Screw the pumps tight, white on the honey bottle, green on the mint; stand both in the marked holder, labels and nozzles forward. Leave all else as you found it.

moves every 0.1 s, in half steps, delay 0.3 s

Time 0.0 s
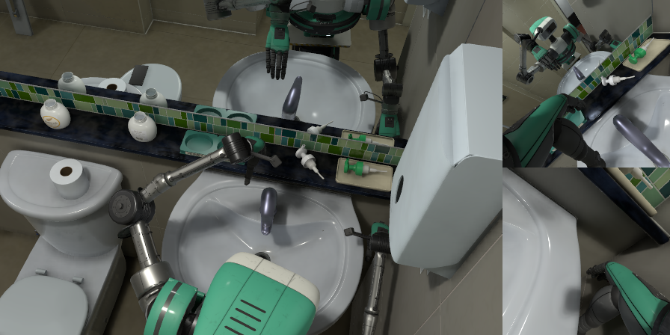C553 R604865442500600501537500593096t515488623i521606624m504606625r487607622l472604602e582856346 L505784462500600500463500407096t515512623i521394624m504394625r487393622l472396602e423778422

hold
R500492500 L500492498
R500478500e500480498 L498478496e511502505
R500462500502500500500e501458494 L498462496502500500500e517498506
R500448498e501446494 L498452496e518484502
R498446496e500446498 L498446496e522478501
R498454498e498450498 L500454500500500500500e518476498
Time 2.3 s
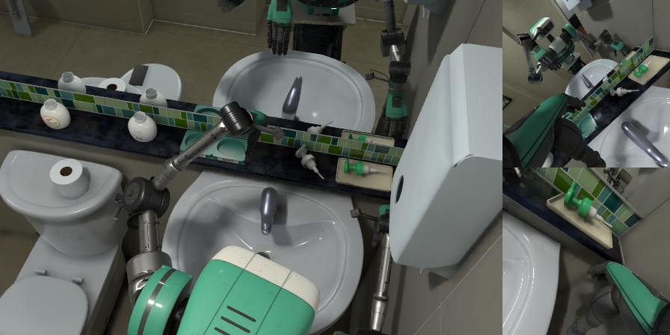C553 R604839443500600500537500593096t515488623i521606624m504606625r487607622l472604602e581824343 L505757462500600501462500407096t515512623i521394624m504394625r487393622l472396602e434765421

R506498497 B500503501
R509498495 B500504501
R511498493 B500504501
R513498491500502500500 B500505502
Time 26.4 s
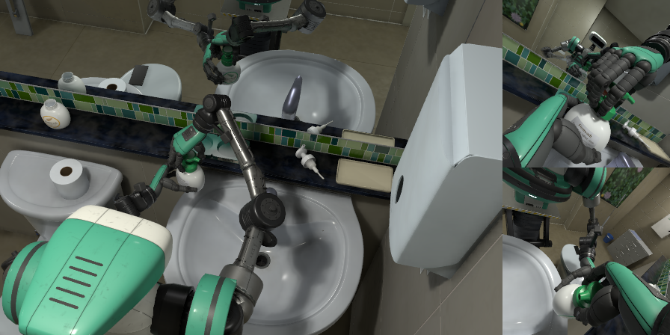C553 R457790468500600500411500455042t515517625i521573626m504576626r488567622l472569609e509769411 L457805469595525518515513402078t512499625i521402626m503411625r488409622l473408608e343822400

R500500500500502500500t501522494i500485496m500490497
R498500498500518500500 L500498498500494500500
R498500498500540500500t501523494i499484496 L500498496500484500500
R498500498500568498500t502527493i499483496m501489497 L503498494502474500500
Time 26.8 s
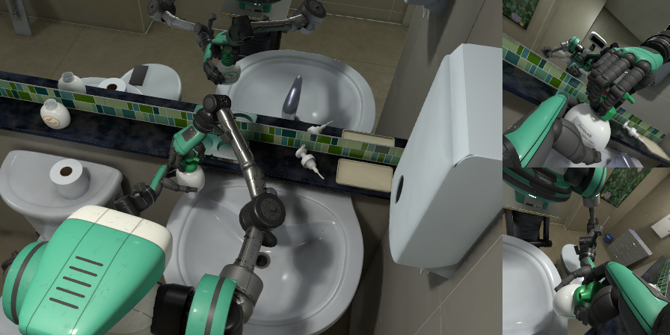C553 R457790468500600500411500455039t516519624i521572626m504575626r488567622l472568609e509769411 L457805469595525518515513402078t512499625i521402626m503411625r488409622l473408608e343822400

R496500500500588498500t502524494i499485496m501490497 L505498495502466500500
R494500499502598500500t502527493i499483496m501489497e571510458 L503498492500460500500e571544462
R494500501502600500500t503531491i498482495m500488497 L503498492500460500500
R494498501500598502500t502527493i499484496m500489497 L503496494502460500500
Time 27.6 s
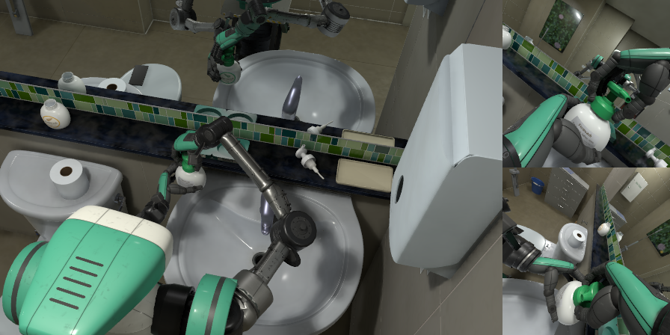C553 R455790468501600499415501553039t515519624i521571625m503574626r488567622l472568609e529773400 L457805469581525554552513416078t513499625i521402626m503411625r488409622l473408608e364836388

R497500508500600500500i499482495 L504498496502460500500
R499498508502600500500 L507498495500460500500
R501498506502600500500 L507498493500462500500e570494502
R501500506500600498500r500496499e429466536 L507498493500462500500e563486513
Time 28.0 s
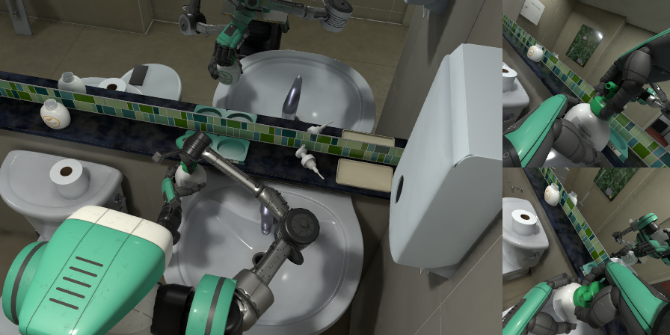C553 R455791469501600499474501597038t515519624i522571625m504574626r488567622l472568609e529767401 L457805470562525575574513434078t512499625i521402626m503411625r488408622l473408608e375836390

R501500506500596498500e428438528 L504498496500462500500e555478529
R501498506500578498500e440434515 L504496496500470500500e543476529
R502498502500556498500t506533490r500498499e455450509 L502496496500478502500
R502498500500530498500 L503496494e515490512
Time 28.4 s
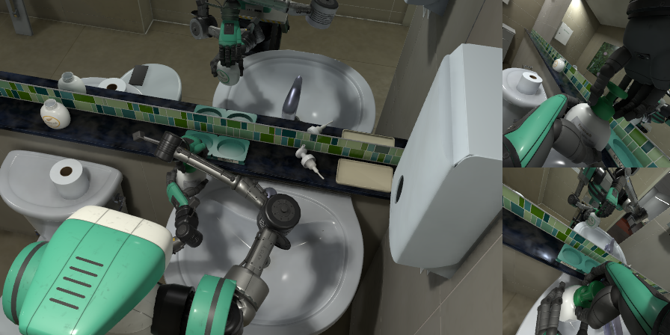C553 R455791470499600499547502588038t514519624i522570625m504574626r488566622l472568609e517762408 L457806470537525589590513459078t513499625i521402626m504411625r488408622l473408608e390834392

hold
Rr501497499 Lt502462496i499517503m501511499r500501500
L500496498502500500500
hold
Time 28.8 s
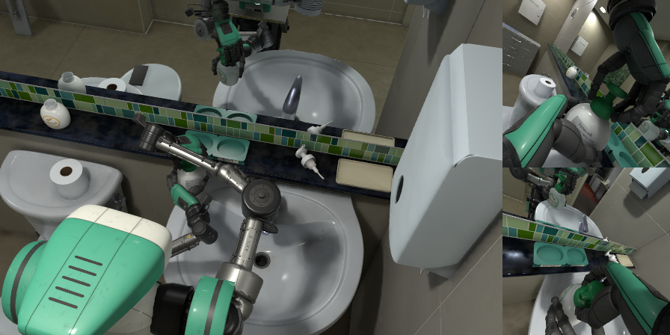C553 R455790471499600500579501561038t514519624i522570625m504574626r487566621l472568609e507752410 L457805470522525594596513474078t514499625i521402626m503411625r488409622l473408608e396830396

hold
R500498500t504525494i499486496m500491497r500498500e496486498 L500498498
Rt501509499i499495499m500497499r500499500e498482496 L500500500500500500500e494494513
R500496502500500500500t500499500i500501500m500501500r500501500l500501500 L500498500t501461496i500520503
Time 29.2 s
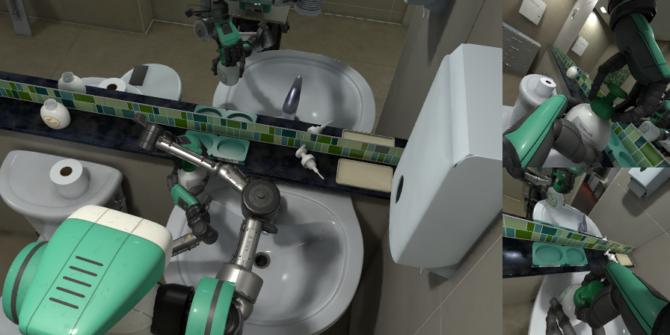C553 R455791471499600500580501561038t515519624i522570625m504574626r488566621l472568609e507752410 L457805470522525594596512474079t514500625i520399626m503412626r488409622l473408608e396831396

R500496500500498500500t500499500i500501500m500501500r500502500l500502500 L500498500
R499496494500482500500t500499500i500502500m500502500r500503500l500503500e513480489 L498500500500506502500e485502506
R499492490500464500500t500499500i500502500m500502500r500503500l500503500e531462477 L498500498500514502500e468502512
R502490486500440498500t500496500i500506500m501505500r500507500l500507500e552472470 L498498498500524500500i499515502
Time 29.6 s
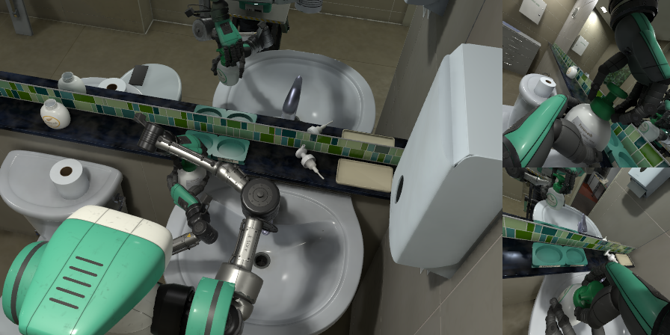C553 R455790472499600500579501561041t514517624i521571626m503574626r488566621l472568609e507750410 L457805470522525594596512474079t514500625i520400626m503412626r488409622l473408608e396830398

R502492486500420498500t500492500i500512500m501510500r500512500l500514500e572502466 L496498500500532500500
R503496490500412500500t500490500i500514499m500511499r500514501l501514500e576524467 L496498502500534500500
R502498496500412502500t501493500i500509499m500507499r500513500 L496498502500534500500
R502498498500412502500t501497500i499503500m500502500 L496500502500534500500
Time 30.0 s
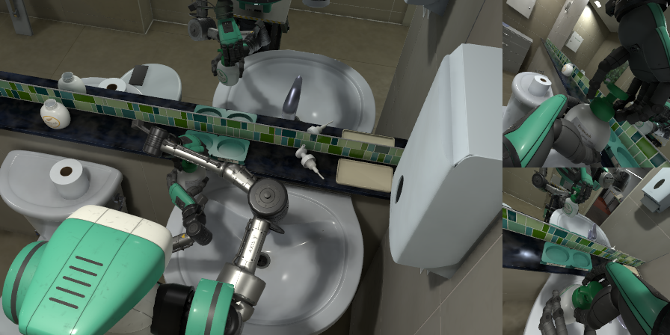C553 R455789470500600500561500580047t514515624i522575626m504578626r488570621l472573609e514745406 L457805470532525591593512465077t512499625i521403627m504411626r488409622l473408608e390830400

R502500498500412502500l500501500 L496498502500534500500e440502493
R504500498500412502500l500502500 L496498502500534500500
R504500498500410500500 L496498502500534500500
R504500500500410502500l500502500 L496498502500534500500
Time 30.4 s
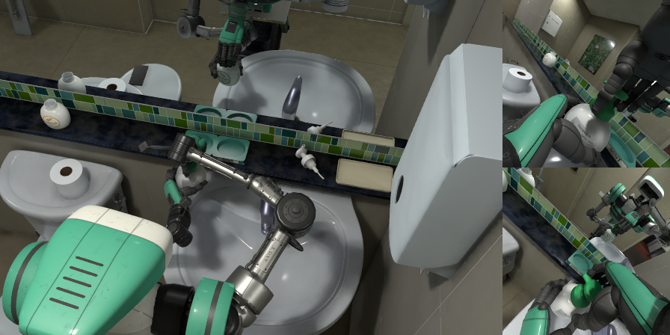C553 R456789469500600500498500600067t515506624i521588625m504588625r488586622l473587609e529750399 L457805470554525580580512442077t512499625i521404627m504411625r488409622l473408608e376832400

R504500502500412502500 L496498504500534500500t505461496m501511498
R502500502500412500500 L496500504500534500500
R502500500500410500500e466520530 L496498504500534500500
R502500500500410500500 L496498504500534500500
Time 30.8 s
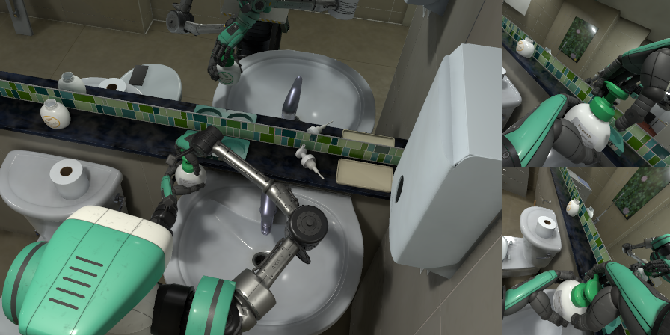C553 R457789468501600500436500577067t515506624i521587625m504587626r488587622l473589609e534758395 L457805470573525563563513423077t512499625i521404627m504411625r488409622l473408608e363830399

R502500502500410500500 L496498504500534500500e441460519
R500500502500410500500 L496498504500534500500
R500500502500414500500e418482543 L495498505500532500500
R498500500500432500500 L498498504500526500500
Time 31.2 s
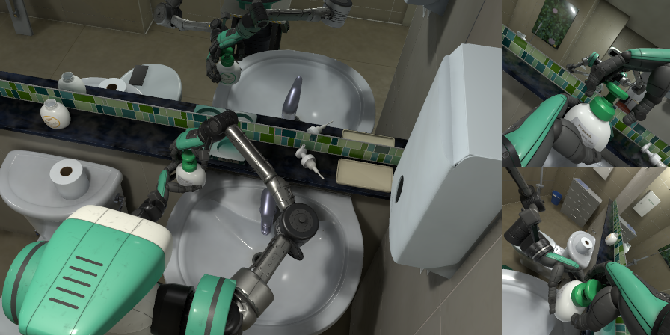C553 R457789469500600500402500520067t515506624i521587625m504587626r488587621l473588609e528763401 L458805470587525542540513409077t512499625i521404627m504411625r488409622l473408608e350825401

R496498498500452500500 L498498502500518500500
R496500496500474498500 L498498500500510500500
hold
hold
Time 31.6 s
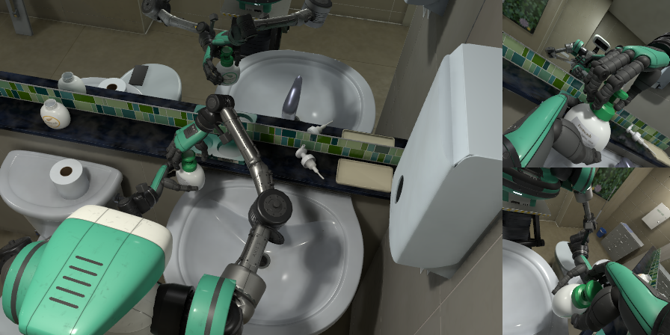C553 R457789469499600500408499460066t515506624i521587625m504587626r488587621l473588609e512762410 L457805470595525521518513403077t512499625i521404627m504411625r488409622l473408608e340816405

hold
R502504502t500504500i500498500m500497500r500497500l499500500
R501510506t500509500i500492500m500492500r500491500l499494500 L500498500500500498500
R499510506t500513500i500489500m500488500r500488500l500491500 Lt506461496i499514502
